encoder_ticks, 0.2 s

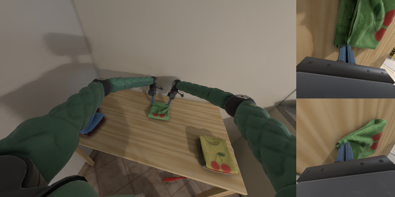R joints 75 12 -99 52 -68 83 -51, 895 11 844, -42 21 -88, -90 1 43, 4. L joints 75 24 -97 56 105 -89 -58, 897 167 841, -44 -12 -89, -90 1 44, 3. Torso joints 788. Base. Camera 152 23 1554, 72 19 -66, 25 -97 0
2906,2185,925,2635,1269,2996,1470,4,2898,2316,950,2686,3240,1030,1385,3,788,0,0,2048

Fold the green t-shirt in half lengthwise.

2904,2182,926,2626,1269,2998,1465,0,2897,2310,949,2676,3238,1026,1383,0,788,0,0,2048
